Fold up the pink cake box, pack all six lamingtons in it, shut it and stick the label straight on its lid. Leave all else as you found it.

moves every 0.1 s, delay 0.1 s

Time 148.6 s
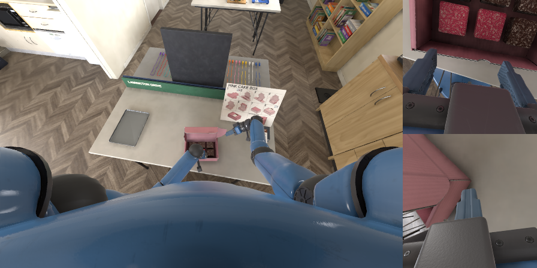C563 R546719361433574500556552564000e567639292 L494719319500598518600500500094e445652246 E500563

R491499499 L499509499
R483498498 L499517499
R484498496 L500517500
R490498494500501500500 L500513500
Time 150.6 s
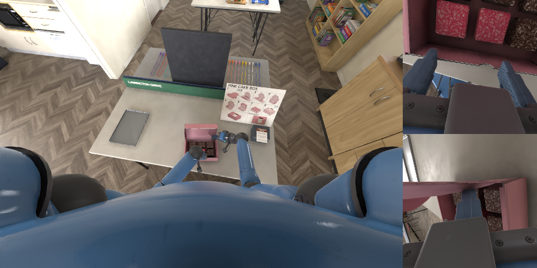C563 R520716355433565537570572500000e555652258 L494724319500598519600500500093e446652247 E500563

R500500503
hold
R502501501
R506501492
R511501480
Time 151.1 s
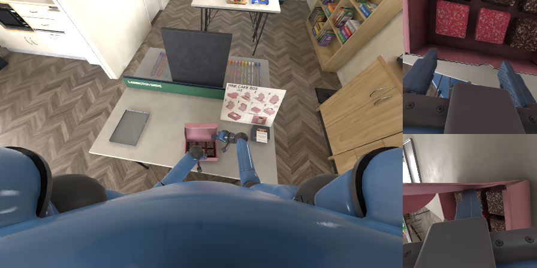C563 R520716356433564537569572500000e555652259 L494724319500598519600500500093e446652247 E500563

R516501471
R518499467501499500510 L500507499
R516492472504494498507 L500495499
R514484480507488496510 L498483499499500500490
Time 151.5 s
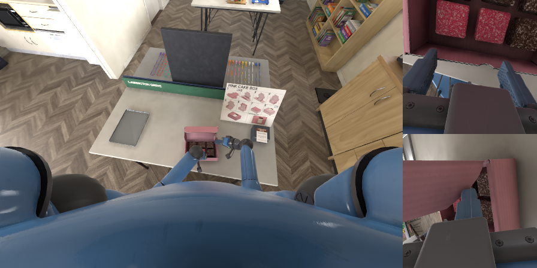C563 R526716344433564538569572501000e554652247 L494724319500598519600500500093e446652247 E500563

R513479484509486495500 L492483500504500500500
R512478485510485495510 L485494498509500500478
R510478487509485496500 L483500497511500500500
R509477491509485496508 L483500497511500500500
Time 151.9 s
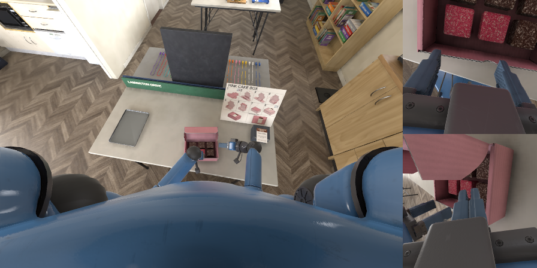C563 R532707335430564533572566524012e552652240 L490719318500597524600500500075e441652241 E500563

R509476498510486495500 L490500498507500500500
R508475504510486495505 L497500500
R506474509509485496500
R505473511509485496505
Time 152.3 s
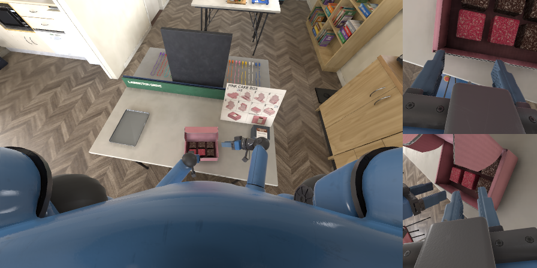C563 R536698333429565528569556546025e553652243 L486719318500594534600500500072e437651236 E500563

R503473511509486496500
R501474511509486495505
R496477511510485495500
R491478512510485496505
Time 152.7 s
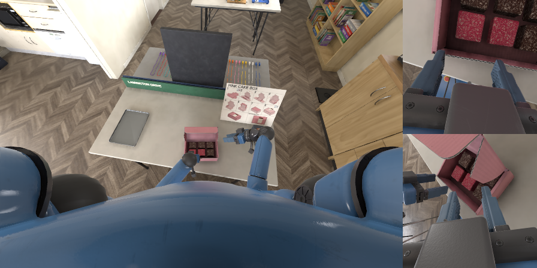C563 R538685338428567520558542570035e555652250 L486719317500594534600500500072e437651235 E500563

R486481513509486496500
R482483514509486496505
R480484515510486496500
R479484514510485496505
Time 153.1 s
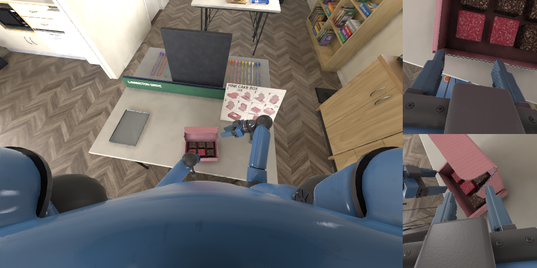C563 R533677343429569514545529585045e557651259 L486719317500594534600500500072e437651236 E500563

R479487513509485495500
R478491513510486495505
R477497512510486496500
R475502511509486496505
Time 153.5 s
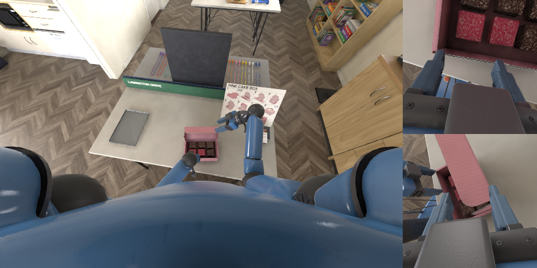C563 R524671349431572509526513596055e556650268 L486719317500594534600500500072e437651235 E500563

R475506511509486496500
R476507510509487496500
R485505506506492497500
hold
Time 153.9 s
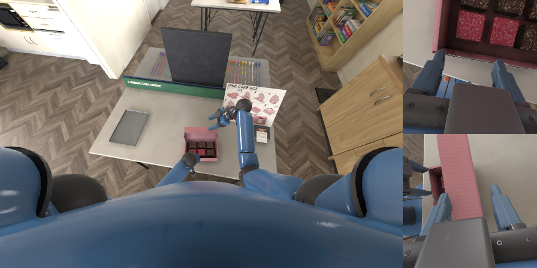C563 R511673355435576504502496600060e553648275 L486719317500594534600500500072e437651235 E500563

hold
hold
hold
hold
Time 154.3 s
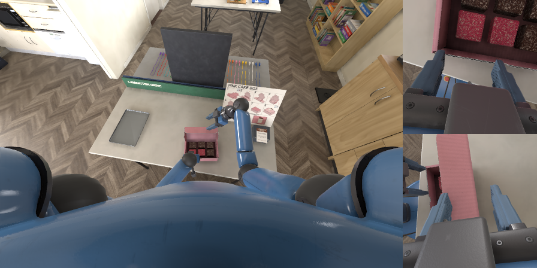C563 R510673355436577504499494600060e553648276 L486719317500594534600500500072e437651236 E500563

R500499500
hold
hold
hold
R501507500 L500509500
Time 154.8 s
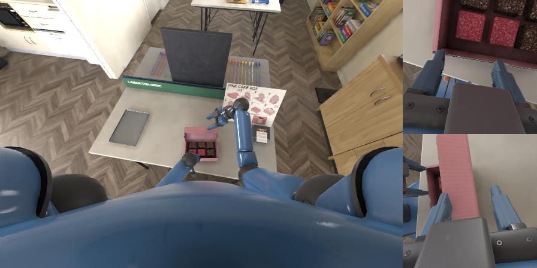C563 R510673355436577504500494600060e553648275 L486719317500594534600500500072e437651235 E500563

R500513500 L499517500
R500509500 L499517500
R500505499 L500513500
R500513495 L500509499
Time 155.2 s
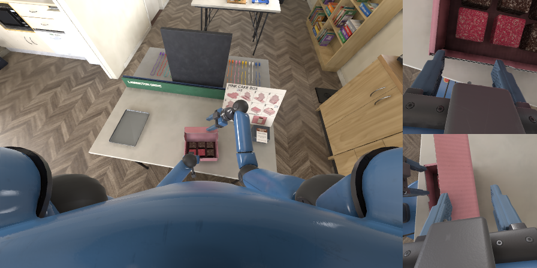C563 R510676355436577504500494600060e553648275 L486724318500594534600500500072e438651236 E500563

R500524492500500498497 L500509498
R500527494500500497500
R500525495501501496500
R500522484504501493500
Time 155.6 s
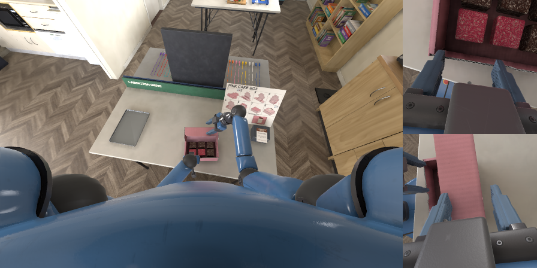C563 R510685353438578504499494600060e553649272 L486725319500593536600500500072e438651237 E500563

R500520472507501490500
R500522468508502488489
R499525470508502487500
R500530475508502486500
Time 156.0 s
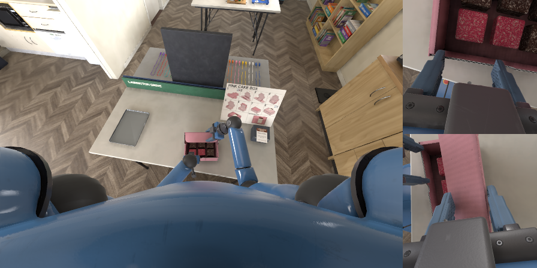C563 R510694343450585513500485599047e553652257 L486725318500593536600500500072e438651237 E500563

R500534480508503486497
R500534487505503487500
R500533492502503488500
R500529493500503491500
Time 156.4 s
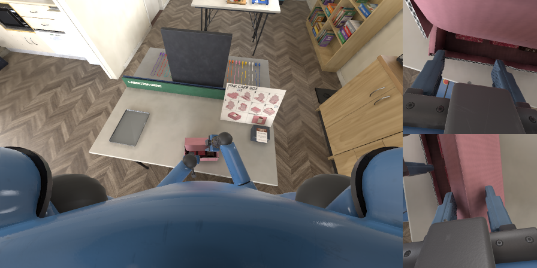C563 R510705334467591524500475597045e556652245 L486725319500593536600500500072e438651237 E500563

R500524493499502494500
R500518491
R500516488498500500533
R500512486 L501503498
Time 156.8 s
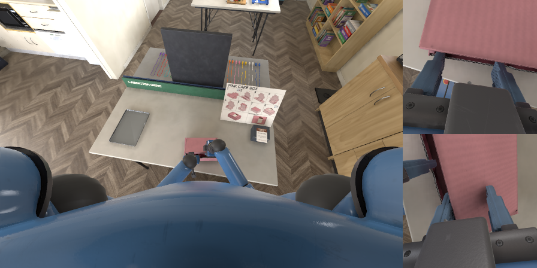C563 R510716330479594528500472596048e557652243 L486725318500593536600500500072e438651237 E500563

R501509483 L500498495
R500508483 L498492491
R499505488 L493486484
R499508492 L479481479
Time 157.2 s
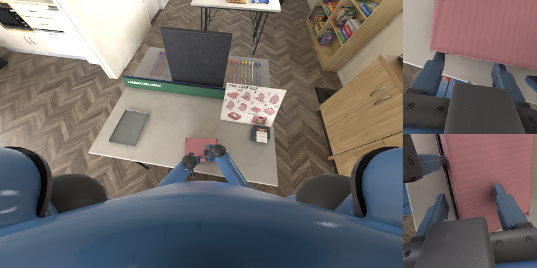C563 R510719323479594527500473596077e559652238 L485723315500594534600500500072e436651234 E500563

R500513496 L467479478
R500515499 L459481484
R500512500 L459485491
R500509500 L475492497
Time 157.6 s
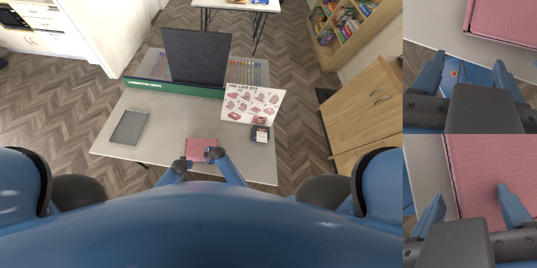C563 R510724322479594525500474597080e559652238 L473714307500594534600500500072e429647221 E500563

R500507501 L492498500
hold
hold
hold
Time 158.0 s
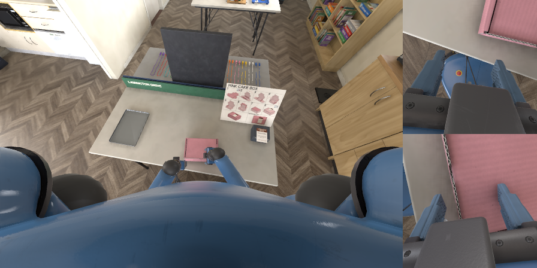C563 R510726322479594525500474597079e559652239 L466712306500594534600500500072e430645215 E500563

hold
R504479501501501499500 L490493504500499501495
R510457502503502498493 L479486507501498501490
R523455505507505497500 L476483508501497500500
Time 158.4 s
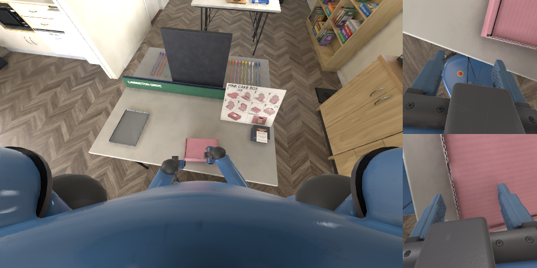C563 R511720322480594527500473596080e560652237 L463710307499594534600501501072e432645214 E500563

R537461507511507496486 L476483507501497500485
R544466508514509494500 L476483507501498500500
R547467509515510493483 L476483508501498500492
R548468509515510494500 L476483508501497501500
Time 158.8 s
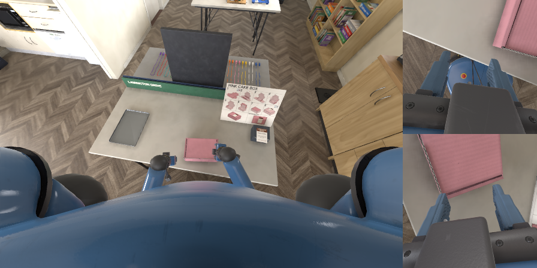C563 R527703325491589544508456590059e563650227 L452703311499593536600500505053e440644211 E500563

R548468509515510494493 L476484509500497501495
R548468509515510493500 L476484509500497500500
R548467509516510493493 L476484508501497500496
R549466508516510493500 L478485506
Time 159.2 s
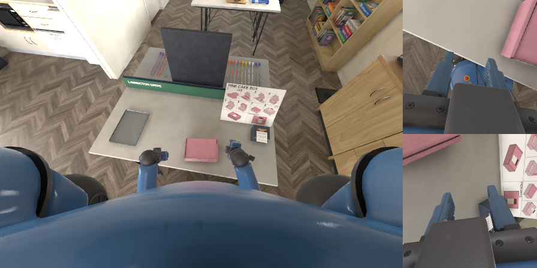C563 R548689329506577563516437576045e562646215 L441695314497593536600500509044e448646213 E500563

R548467507515509493495 L480485506501498501496
R543470506514509493500 L481487506
R536475505512508494500 L483489506500498500500
R522484504507505497500 L489493504
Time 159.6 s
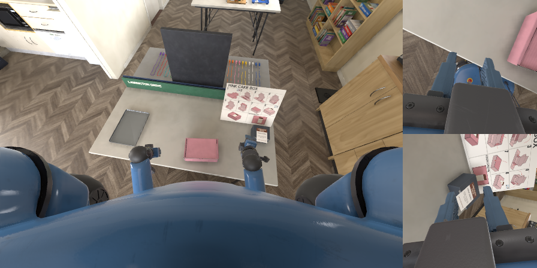C563 R567676332522561576518421558040e555643207 L432689317495593537599500512040e453647218 E500563

hold
R502499500
hold
hold
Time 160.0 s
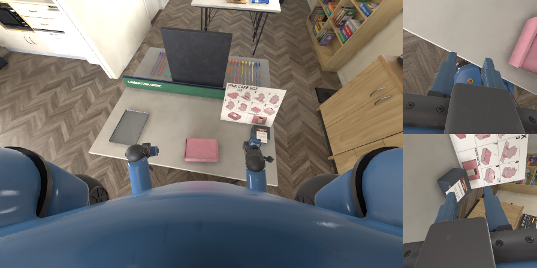C563 R571673332525558578518418555040e552643206 L431688318495593537599500513040e454648220 E500563

hold
hold
R499500501
hold
hold
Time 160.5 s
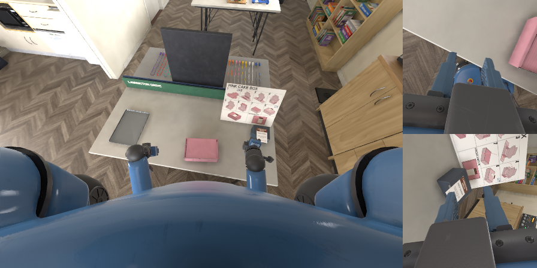C563 R571673332525558578518418555040e552643207 L431688318495593537599500513040e454648220 E500563

R500500500
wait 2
B502504503
B506515510
B512530519
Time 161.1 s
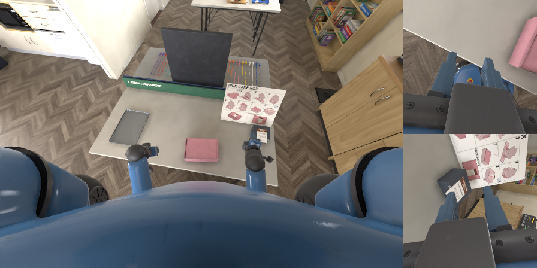C563 R571673332525558578518418555040e552643207 L431688318495593537599500513040e453648220 E500563

R495499502500500499500 B516541526
B517545529
B516541526
B512531519
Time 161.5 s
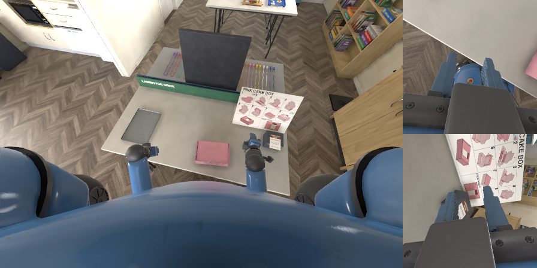C563 R570673332525558578518418555040e548643209 L430688318495593537599501513040e450648221 E500563

B505515510
L509495496
hold
hold
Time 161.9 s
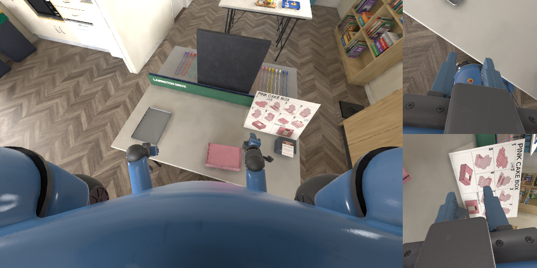C563 R572673332526558578517418555040e555643206 L432689317496593537599499513040e457648219 E500563

hold
hold
hold
hold
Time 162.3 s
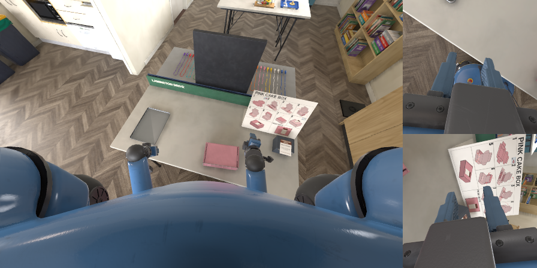C563 R571673332525558578518418555040e552643207 L430688318495593537599500513040e453648220 E500563

hold
hold
B500500500
R500502500 L500503500
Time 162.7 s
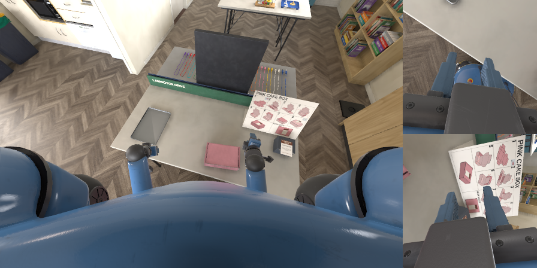C563 R571673332525558578518418555040e552643207 L431688318495593537599500513040e454648220 E500563

R498508501e500508500 L498509501e500508500
R498515501e500517500 L498516501e500517501
R499520500e501521500 L499520501e500521501
R501525500e501520500 L501524500e500520499
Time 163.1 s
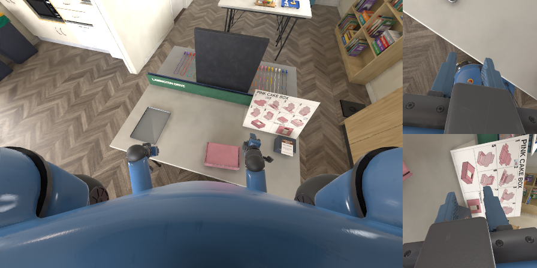C563 R571674332525558578518418555040e553644207 L431689318495593537599500513040e454649220 E500563

R502525499e500520500 L501524499e500519499
R501521500e500520500 L501521499e500520499
R499519500e500520500 L500519500e500520500
R499518500e500520500 L499519500e500520501
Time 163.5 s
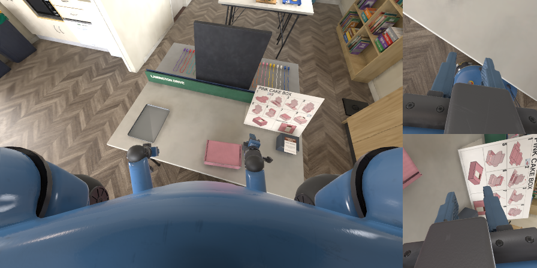C563 R571675332525558578518418555040e552644207 L430690318495593537599500513040e454649220 E500563

R499519500e500520500 L499520500e500520500
R500520500e500520500 L500520500e500520500
R501519500e500520500 L501518500e500520500
R500519500e500520500 L501518500e500520500
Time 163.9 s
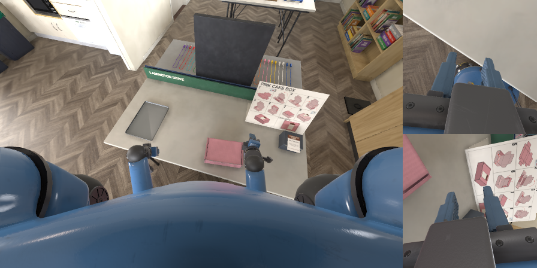C563 R571675332525558578518418555040e553644207 L431690318495593537599500513040e454649220 E500563

R500517500e500520500 L500517500e500520501
R500513500e500520500 L499513500e500520502
R500506500e500512500 L499506500e500512501
L500501500
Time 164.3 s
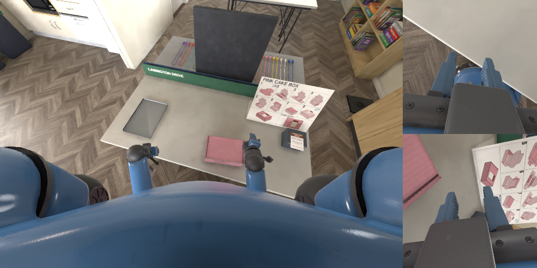C563 R571674332525557578518418555040e552643207 L431688318495593537599500513040e454648220 E500563

hold
hold
hold
R519501511500501499500
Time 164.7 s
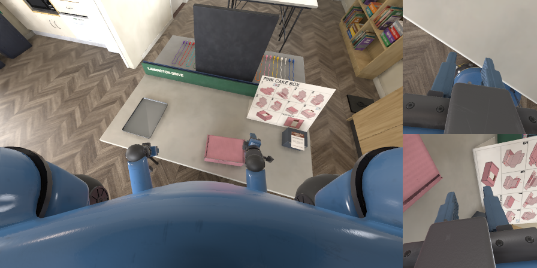C563 R571673332525558578518418555040e552643207 L431688318495593537599500513040e454648220 E500563

R537501523499503498500
R543501528
R543501528500502499500
R544501526500501500500
